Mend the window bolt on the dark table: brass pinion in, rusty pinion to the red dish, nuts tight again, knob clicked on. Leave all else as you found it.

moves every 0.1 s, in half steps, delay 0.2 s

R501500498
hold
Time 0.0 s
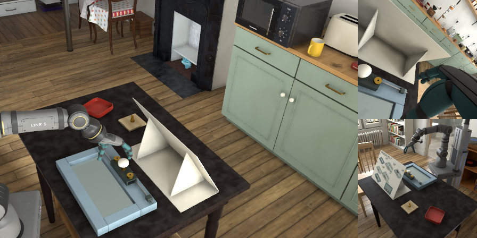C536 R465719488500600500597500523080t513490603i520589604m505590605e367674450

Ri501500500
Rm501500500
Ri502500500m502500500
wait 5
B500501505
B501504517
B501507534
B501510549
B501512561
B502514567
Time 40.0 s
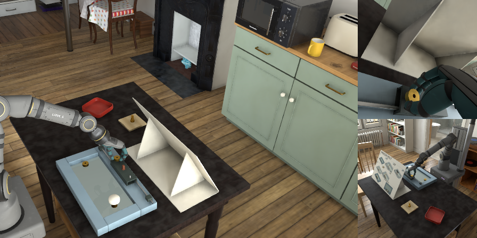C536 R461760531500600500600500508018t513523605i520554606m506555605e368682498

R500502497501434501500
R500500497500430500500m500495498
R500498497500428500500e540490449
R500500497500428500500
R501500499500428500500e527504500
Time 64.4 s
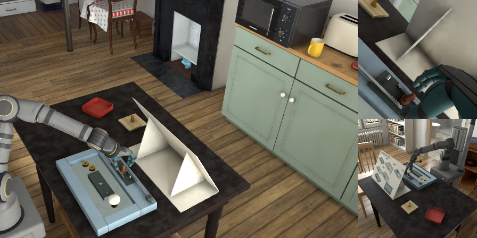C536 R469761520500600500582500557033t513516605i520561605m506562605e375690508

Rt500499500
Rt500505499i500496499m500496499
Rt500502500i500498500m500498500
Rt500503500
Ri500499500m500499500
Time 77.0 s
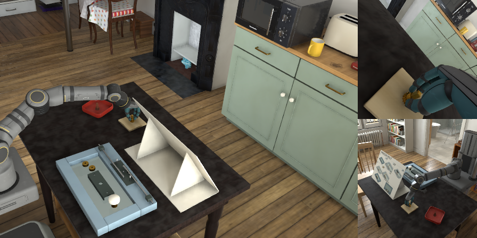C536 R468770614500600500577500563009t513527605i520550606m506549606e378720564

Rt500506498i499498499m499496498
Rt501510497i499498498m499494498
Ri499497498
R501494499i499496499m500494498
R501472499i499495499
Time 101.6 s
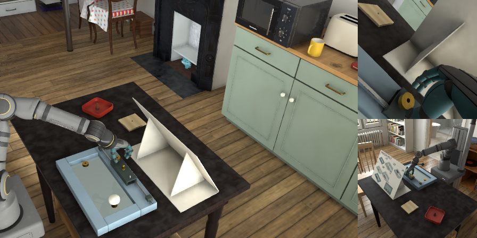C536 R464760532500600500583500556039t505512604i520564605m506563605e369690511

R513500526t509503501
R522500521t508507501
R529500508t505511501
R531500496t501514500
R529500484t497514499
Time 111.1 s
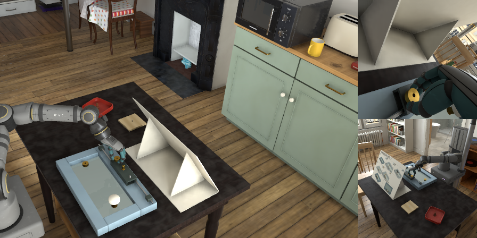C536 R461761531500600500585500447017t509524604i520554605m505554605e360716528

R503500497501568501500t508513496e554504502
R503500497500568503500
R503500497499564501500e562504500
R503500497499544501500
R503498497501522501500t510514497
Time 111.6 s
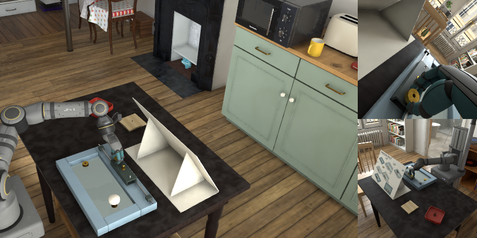C536 R461761531501600500547500412017t508524604i520554605m505554605e371718529

hold
Rt512514497
hold
Rt510511497i499497499m500497499
Rt503504500i500499500m500499500
Rt500499500i500501500m500501500
R503500497501498501500t500499500i500501500
R503496497t501498500i500502500m500502500
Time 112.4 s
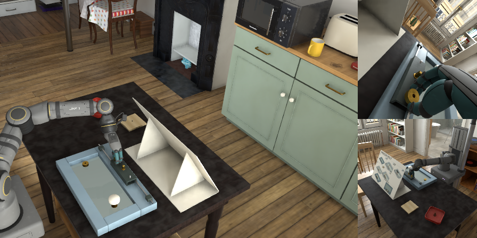C536 R461760530501600500539500408018t506523604i521554605m505555605e374717529

R501472499t502498500i500503500m500503500
R496450498499492501500t503494500i500506500m500506500
R473456500500458500500t505492500i500507500m500507500
R448482502500420500500t505495500
R431508501500394500500
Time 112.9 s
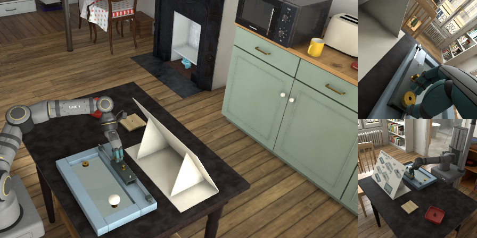C536 R461755530500600500543500409028t507518604i521559605m505559605e370713527

R426518500499386499500t502500500
R428522501499386499500i499501500
R428522501499386499500t501500500
R428522501499386501500
R428520501499386501500
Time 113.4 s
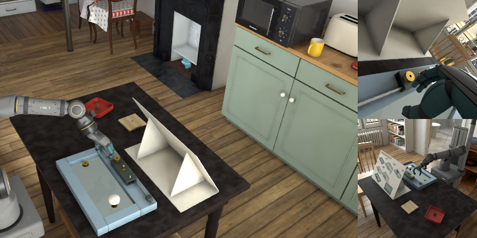C536 R445757531501600501596500471036t512515604i520563605m505563605e344695510

R435520503500396500500
R445522502500410500500
R465518500499442501500
R483510499499472501500
hold
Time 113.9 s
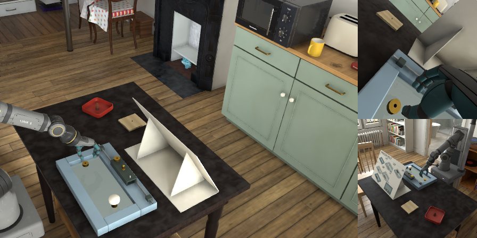C536 R430761532500600501586499551036t512515604i520564605m505563605e351677478

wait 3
R501498501
hold
R501498501
hold
hold
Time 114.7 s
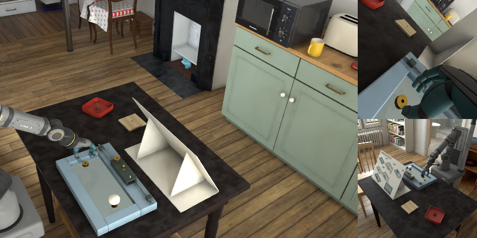C536 R428762532500600500583500556036t512515604i520564605m505563605e352676477

R500518500
R500538500
R501550499
R501546499
R500528500
R500512500
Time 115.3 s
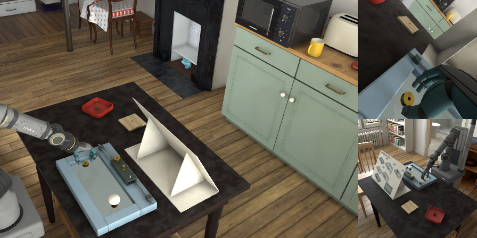C536 R428769532500600500583500556036t512515604i520564605m505563605e358675478

hold
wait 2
Rt500505500i500496500m500495500
hold
Ri500496500m500495500
Rt500504500i500496500m500495500
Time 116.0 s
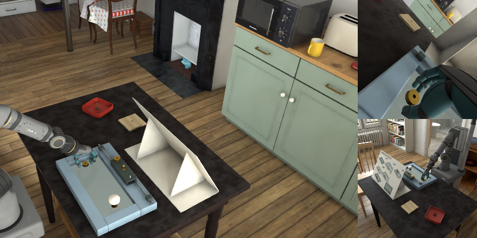C536 R428771532500600500583500556032t513517604i520562605m505561605e359675478

Rm500495500
Rt500504500i500496500m500495500
Rt500504500i500496500m500495500
Rt500499500m500501500
Ri500496500m500501499
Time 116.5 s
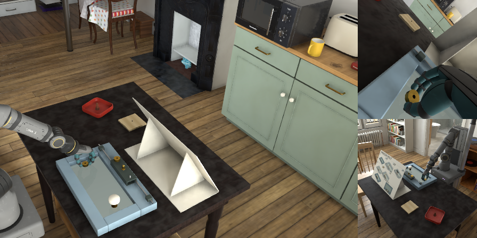C536 R428771532500600500583500556021t513521604i520556605m505555606e359675478

Ri500496500
Rt500502500i500501500m500499500
Rt501507499i500500499m500497500
hold
Ri500498500m500497499
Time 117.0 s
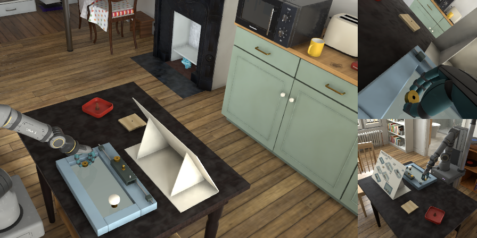C536 R428771532500600500583500556021t513520605i520554605m505555605e359675479

R501484499t500506499i500497500m500496499
R501458499t500507498m500496498
R507430496i499497499
R517412492t500508498i499496499m500495498
R542422481t500509498m500494498
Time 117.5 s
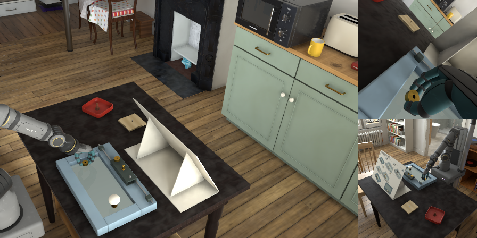C536 R428766532500600500583500556019t513522604i520554605m506554605e354676477

R574452468t500510498i499495499
R598480456
R608494449t500511498m499494498
R610496448499500499500
R610496448t500511497
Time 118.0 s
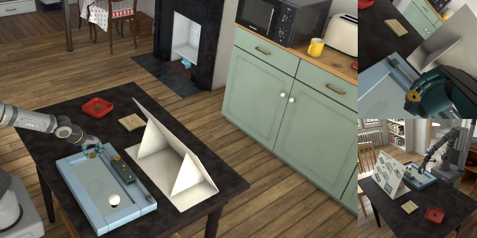C536 R442754526499600501583500556018t513522604i520553605m506554605e362674474

R608496449
R607496448
R600496452
R587498458
R562498470e550516478
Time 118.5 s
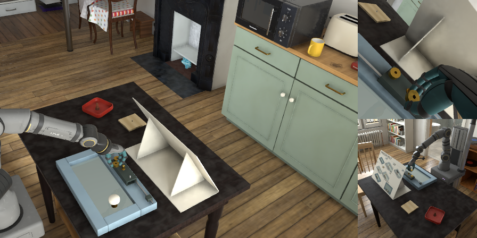C536 R467753513500600500583500556018t513523604i519553605m505554605e382676468

R533500486
R512498495
hold
hold
hold
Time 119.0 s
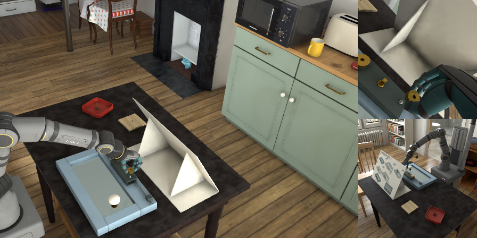C536 R477753508500600500583500556018t513523604i519553605m505554605e388678465

hold
R499500501
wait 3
R499514499504500502500
R499524499508500500500
R499528499
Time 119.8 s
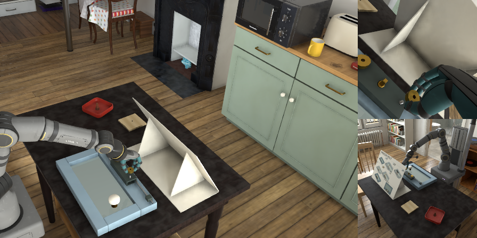C536 R476754508500600501583500556018t513523604i519553605m505554605e388678465

R500520500
R500518500
R500516500
hold
R501504499
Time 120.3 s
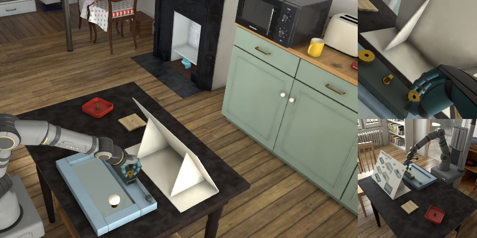C536 R476759508500600504583498556018t513523604i519553605m505554605e390679464

hold
Rt499510497i500495498
hold
Rt499507498i500496499m500495498
Rt500503500i499499500m500498500
R500500500497500500500t500499500i499501500m500501500
R499500499496500501500t500499500i499501500m500501500
R499500499496500501500t500498500i500502500m500502500
R499500499496500501500t500497500i500502500m500502500
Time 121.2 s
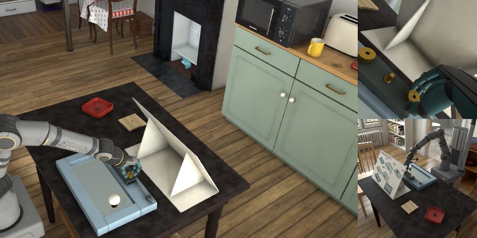C536 R476759508500600502583499556021t512522604i519555605m505556606e390679464

R501500501t500494500i500507500m500506500
R509500516497500500500i500509500m500508499
R516500532m500506499
R520500536i500503500
R520500531m501500500
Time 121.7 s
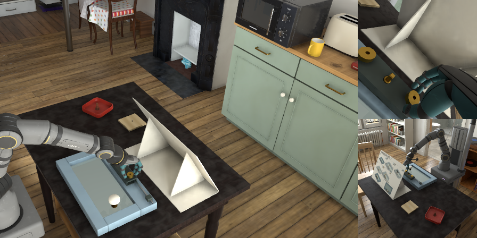C536 R477760510500600500583500556036t512515604i520564605m505564605e392680466

R525500521i500499500m500499500
R529500511t500507500
R533500497t499509500
R530500486t496510499
R521500475t493508499
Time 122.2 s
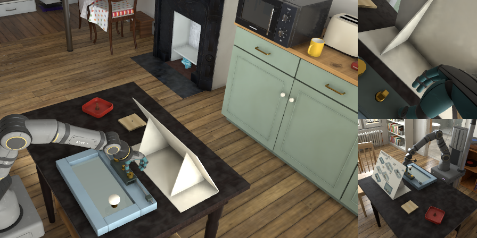C536 R482760515499600500583501556039t519511605i520564605m505564605e397682468

R511500468t490505499
R497500467t490499500
R487502471t492495501
R478502482t495492501
R472502493t498490501
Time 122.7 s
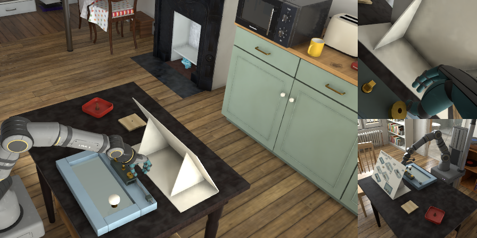C536 R484759509500600500583500556026t510524603i520564605m505564605e397682465

R472502504t501490501
R477500516t503492501
R485500525t506494501
R495498529t507497501
R507500529t508501500
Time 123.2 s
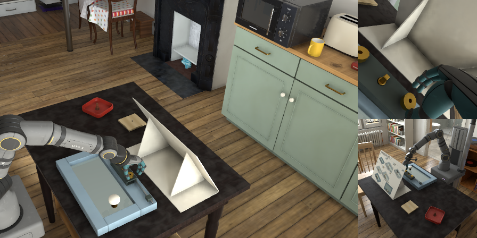C536 R479760510500600500583500556040t506511604i520564605m505564605e393680466

R517500525t507504500
R526500514t506507500
R531500504t503510500
R530498491t500511500
R526498481t496511499
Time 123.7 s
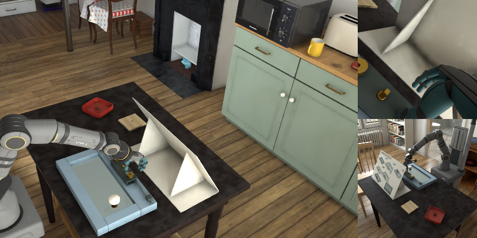C536 R481760515499600500583501556043t519508605i520564605m505564605e397682468

R517500471t494509499
R507502466t492503499
R493502469t490498500
R483502475t490493501
R474504486t492489502
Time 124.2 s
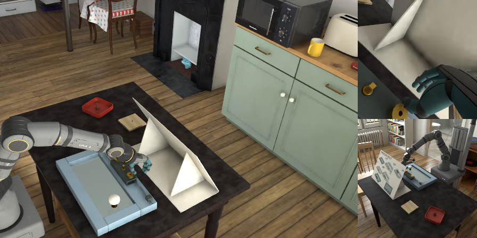C536 R484759510500600500583500556024t516527602i520564605m505564605e397682466

R470504497t495485503
R473502512t499485502
R479500522t503487502
R490500528t506492501
R502500528t508497501
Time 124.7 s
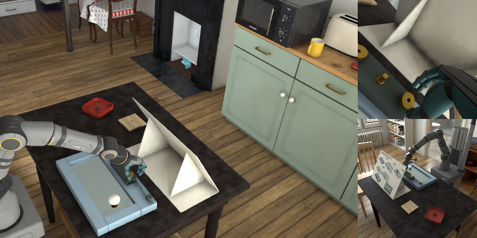C536 R479760510500600500583500556039t504512604i520564605m505564605e393680466

R515500525t507501500
R522500518t506505500
R527500508t505508500
R530498497t502511500
R527498486t498513500
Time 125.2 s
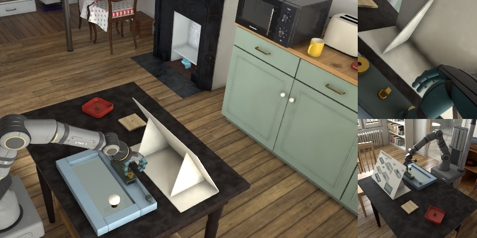C536 R481760515499600500583501556046t517505605i520564605m505564605e396682468

R524500476t495513499
R513500467t493510499
R500502465t490504500
R487502471t489497501
R477504481t488492501
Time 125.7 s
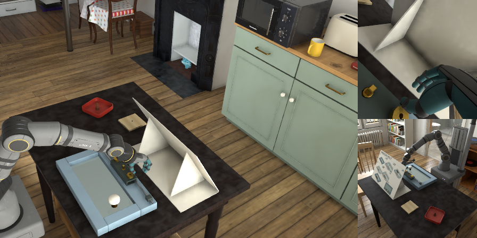C536 R484759511500600500583500556024t520526602i520564605m505564605e398682466

R471504492t490487502
R470504503t494484502
R477502516t500483502
R485502525t504487501
R495500529t507492501
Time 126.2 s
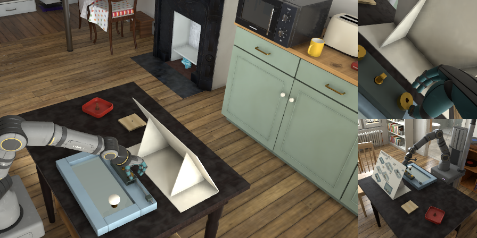C536 R479760509500600500583500556035t503516603i520564605m505564605e393680465

R507500529t509498501
R517500522t510502501
R526500514t508507501
R530500503t506511500
R529500493t501514500
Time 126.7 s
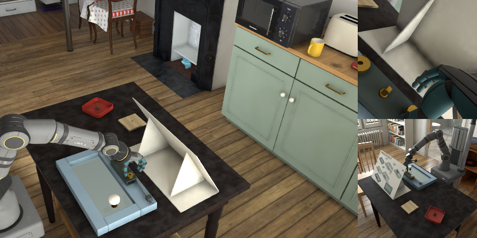C536 R481760515499600500583501556048t515503604i520564605m505564605e396681467

R523500490t497515500
Rt495512500
Rt490509499
Rt491504499
Rt491500499
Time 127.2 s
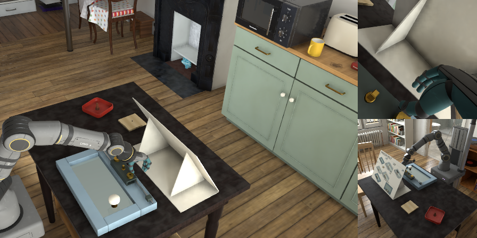C536 R484760514500600500583500556031t519520604i520564605m505564605e398683467

Rt494498500
Rt499495501
R502500493t501494501
R502500485t501493501
R500500476t501492501
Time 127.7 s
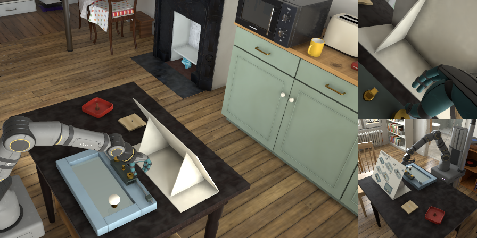C536 R485760513500600500583500556030t511521604i520564605m505564605e399683467

R493502471t499490501
R484502474t499488501
R475504482t500487501
R472502496t502487501
R471500507t503491500
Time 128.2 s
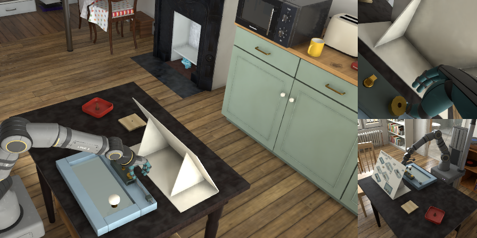C536 R483760508500600500583500556035t510516604i520564605m505564605e396682465

R477500516t504496500
R485500522t502503500
R496500525t500507500
R505500526
R515500522t500506500
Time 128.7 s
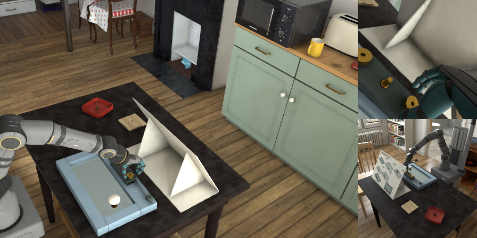C536 R478760512500600500583500556042t513509605i520564605m505564605e393680466

R525500515t500507500
R528500504t499508499
R530500494t497509499
R528500483t495509499
R521500473t492506499
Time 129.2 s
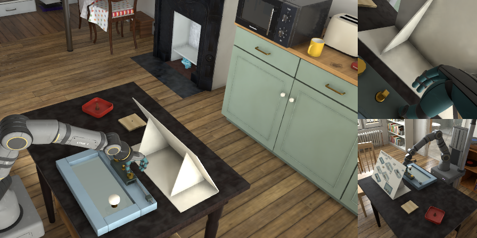C536 R482760515499600500583500556037t519514604i520564605m505564605e397682468

R508500468t491501500
R496502469t492497500
R485502475t494494501
R478502482t497491501
R478494485t499490501
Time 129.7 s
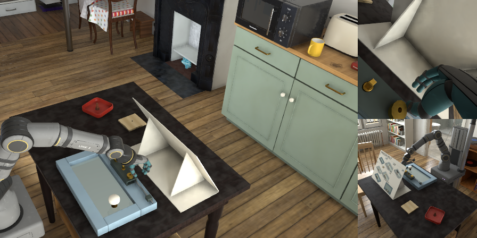C536 R484760509500600500583500556027t509524603i520564605m505564605e397682465

R484480482t502490501
R482476487500492500500t504491501
R470484500500478500500t504497501
R468496510500456500500t503501500e501502469
R480500510500434500500t502503500e529518452
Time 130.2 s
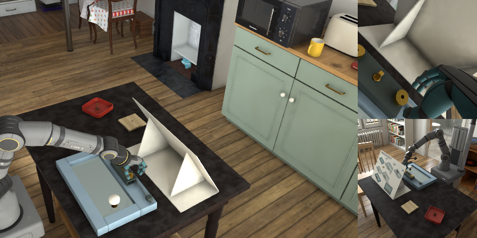C536 R479757507500600500580500561039t510512604i520564605m505564605e392680463

R494500503500420500500e552534441
R501498499501414501500
R501498499501414501500
R501500499500414500500
R501502499500430500500
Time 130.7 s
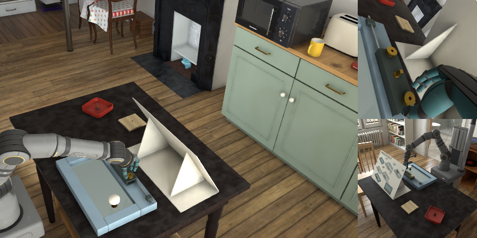C536 R476757508500600500531500595036t512515604i520564605m505564605e402687452

R501502499500460500500
hold
hold
hold
R501512501499500501500t500503500i500497500m500498500
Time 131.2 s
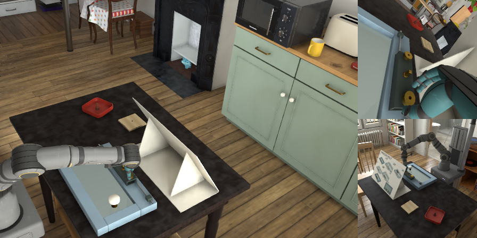C536 R476757508500600500500500600036t512515604i520564605m505564605e409693450

R500524500t500505500i500495500m500495500
R501522499i500495500
Rt500505500i500494500m500496500
Rt500504500i500494500m500496500
R500500500t500504500i500494500m500496500
Rt500505500i500500499m500501500
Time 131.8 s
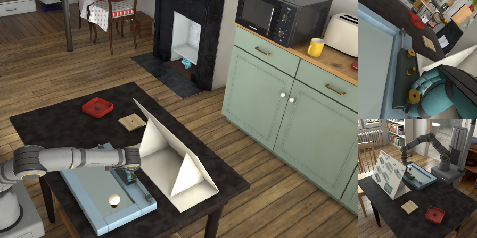C536 R476760508500600500500500600025t512520605i520558606m505559605e410694450

R501500499500504500500i500501499m500501500
R501500499500524500500t500501500i500497500m500499500
R500500500500548500500t501504499i499492499m500495499
R500500500500564500500t501509497i499490498m500492498
R500500500500570500500t502513496i499490497m500492497
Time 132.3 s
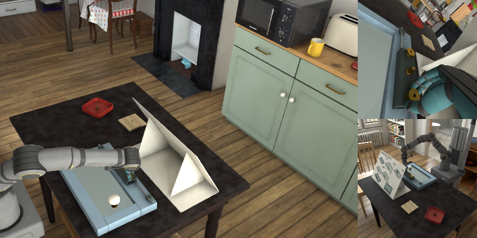C536 R476760508500600500509500600021t512524605i520557606m505558605e407692451

R501500499501570499500
R501500499501570499500m500494498
R500500497500570500500
R500500497500570500500t502508498i498494499m500496499
R500500497500570500500
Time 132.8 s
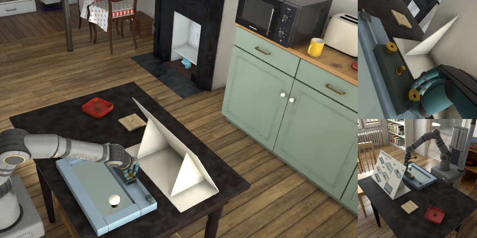C536 R476761508500600500559500580018t512525604i521554605m505556605e396682458

R501500499500570500500t502509497i498492498m500495498
R500500500500568500500t501511497i498490497m500494498
R500500500500568500500
R499500499500570500500t502510497i497491497m500495498
R500498497500570500500t504512497i497491497
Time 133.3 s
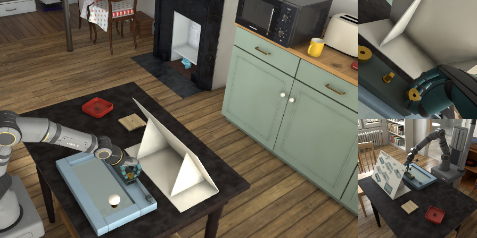C536 R476761508500600500593500537018t512525604i521555606m506556605e388678471

R500498497500572500500
R501498499499572501500t506511497m499494498
R501498499497572500500
R501500499499572499500
R500500497500572500500
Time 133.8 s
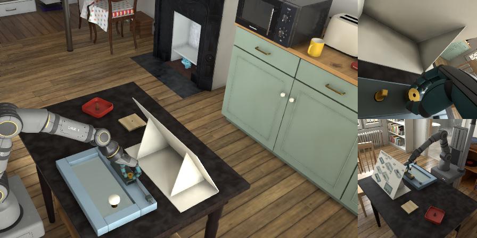C536 R476761508499600500599501483017t510525604i521555606m506555605e387679479

R500500500500566500500t508512496
R500500500500546500500e522514518
Rt510513497m500496499
hold
hold
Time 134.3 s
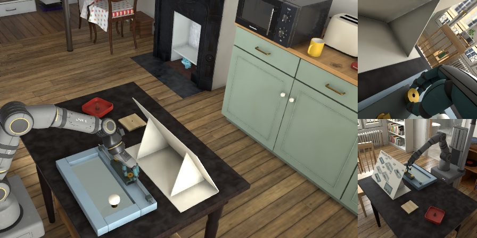C536 R476760508500600500580500440018t510524604i521554605m505555605e392682484

hold
R500500497t505510497i498493498m500496498
Rt501503499i499498499m500499499
Rt500499500i500501500m500501500
R500496497499498501500t500499500i500502500m500501500
R500472497t500498500i500502500m500502500
R499450496500496500500t500498500i500502500m500503500
R491446478500472500500t500495500i500506500m500506500
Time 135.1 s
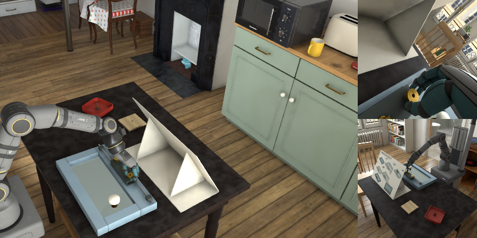C536 R476759508500600499580500440022t512522604i521557606m505557605e392682484

R481462458500442500500t501490500i499511500m500511500
R474486439501420501500t501486500i499514500m500514500
R470504435501412501500m500510500
R473512438500416500500
R477510445500426500500
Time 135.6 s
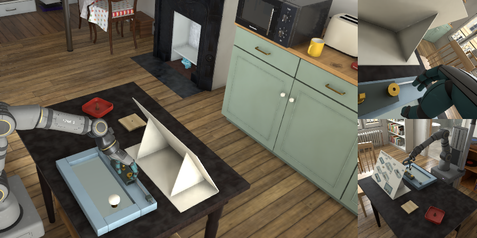C536 R472752498499600500598501479049t513509604i520571606m505571605e379675473

R481510450500434500500
R484510453500438500500
R482510451500436500500
R481510452500432500500
R485506463500442500500
